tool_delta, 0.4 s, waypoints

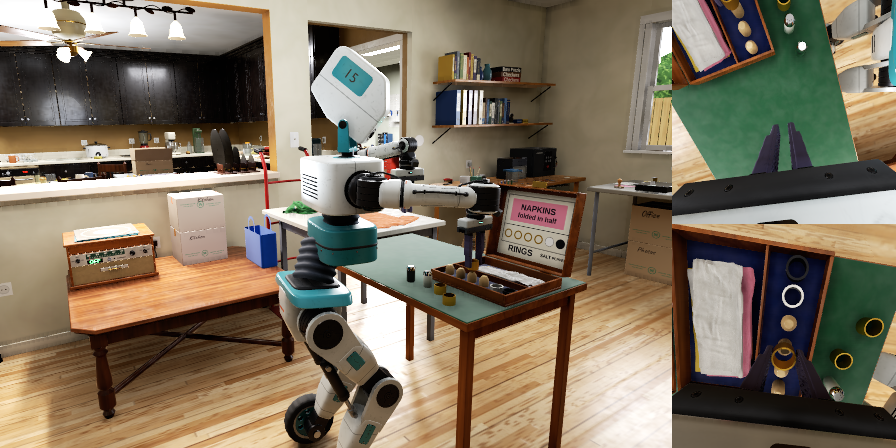R 481 489 1547, 0 100 0, -85 0 -52, 41. L 281 340 1811, 0 100 0, -94 0 -35, 16. Base. Camera 578, 0 21 98, 100 2 0

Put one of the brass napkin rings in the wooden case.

R501502509500499500496 L500499500500500500500
